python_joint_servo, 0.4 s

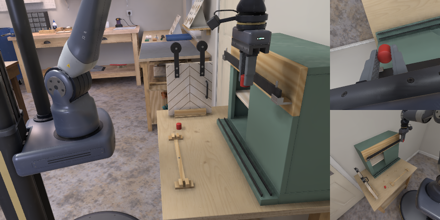R joints 36 38 55 0 87 -24, 496 -311 363, 0 1 -100, 21 98 1, 23. Torso joints 516. Base. Camera 126 -831 561, 26 87 -41, 95 -31 -5
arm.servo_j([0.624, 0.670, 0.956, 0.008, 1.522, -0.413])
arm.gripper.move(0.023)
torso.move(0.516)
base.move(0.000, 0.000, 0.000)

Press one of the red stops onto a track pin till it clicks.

arm.servo_j([0.644, 0.795, 0.629, 0.005, 1.722, -0.390])
arm.gripper.move(0.000)
